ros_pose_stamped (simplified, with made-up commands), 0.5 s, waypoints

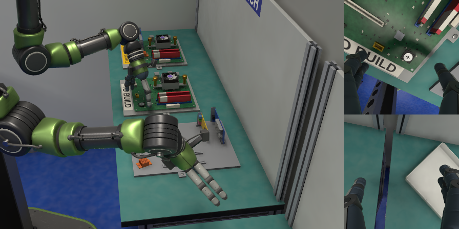R 697 -105 166, 60 13 -79, 52 -81 26, 126, tips 0 -75 146, 12 74 147, -12 74 147. L 335 395 48, 0 0 -100, 79 -62 0, 120, tips 0 70 146, 12 -68 147, -12 -68 147. Base. Camera 806 -868 920, -21 79 -58, 96 27 2
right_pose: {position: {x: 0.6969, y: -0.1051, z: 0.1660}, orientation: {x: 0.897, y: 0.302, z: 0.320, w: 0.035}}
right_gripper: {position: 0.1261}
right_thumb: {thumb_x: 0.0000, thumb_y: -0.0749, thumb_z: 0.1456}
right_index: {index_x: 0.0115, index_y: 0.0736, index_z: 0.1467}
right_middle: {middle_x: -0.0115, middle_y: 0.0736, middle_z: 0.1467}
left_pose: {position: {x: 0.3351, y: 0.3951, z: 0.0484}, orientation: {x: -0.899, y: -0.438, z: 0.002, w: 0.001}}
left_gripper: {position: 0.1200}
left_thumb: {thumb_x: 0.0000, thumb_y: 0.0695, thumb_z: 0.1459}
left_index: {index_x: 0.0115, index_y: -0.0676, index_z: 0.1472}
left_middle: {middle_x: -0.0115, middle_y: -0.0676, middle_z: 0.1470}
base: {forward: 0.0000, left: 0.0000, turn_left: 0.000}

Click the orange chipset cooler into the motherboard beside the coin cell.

right_pose: {position: {x: 0.6968, y: -0.1052, z: 0.1660}, orientation: {x: 0.897, y: 0.302, z: 0.319, w: 0.035}}
left_pose: {position: {x: 0.3476, y: 0.3654, z: 0.0734}, orientation: {x: -0.904, y: -0.427, z: -0.013, w: 0.011}}
left_gripper: {position: 0.0798}
left_thumb: {thumb_x: 0.0000, thumb_y: 0.0477, thumb_z: 0.1459}
left_index: {index_x: 0.0115, index_y: -0.0475, index_z: 0.1472}
left_middle: {middle_x: -0.0115, middle_y: -0.0464, middle_z: 0.1470}
base: {forward: -0.0001, left: 0.0001, turn_left: 0.000}
